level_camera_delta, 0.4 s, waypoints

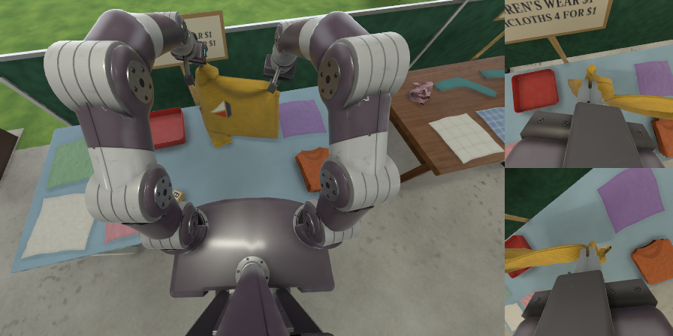R 81 462 562, -6 92 38, 98 12 -13, 4. L -189 405 608, 1 76 64, 99 9 -12, 4. Base. Camera 841, 0 91 42, 100 0 0

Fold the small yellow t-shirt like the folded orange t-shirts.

R491474556521487495496 L487473517509489491502
